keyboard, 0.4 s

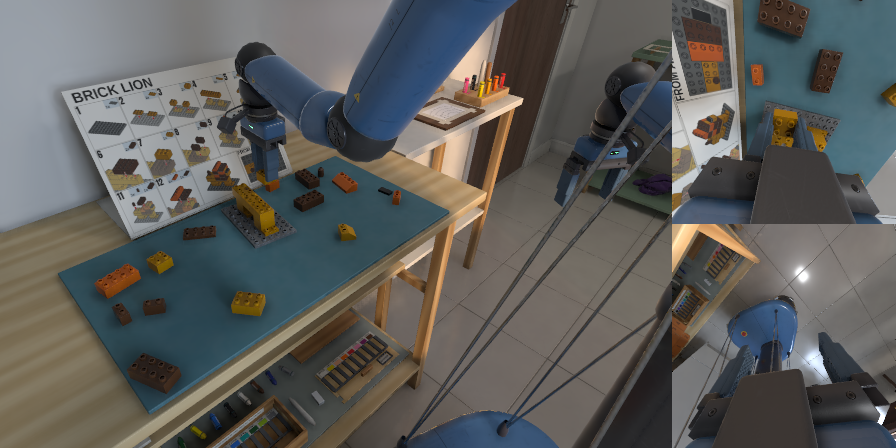R 510 447 736, 0 100 0, 98 0 21, 94. L -141 445 813, 0 100 0, 66 0 -75, 30. Camera 539, 1 58 81, 100 -2 0

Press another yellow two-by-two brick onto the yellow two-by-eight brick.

L> a28 r2 s35 e4 x30
